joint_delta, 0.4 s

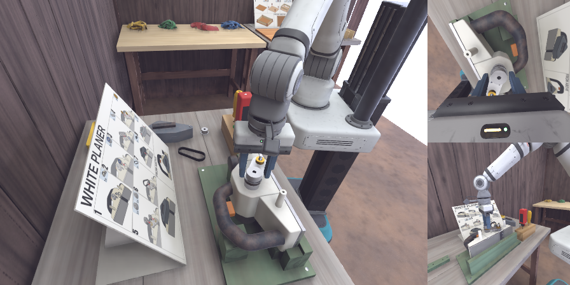R joints -60 33 93 0 55 149, 346 492 165, 0 0 -100, 100 1 0, 45. Torso joints 519. Base. Camera 444 856 537, 0 -78 -63, -100 -3 4

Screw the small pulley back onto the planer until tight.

R503480495499524463492 B500500500
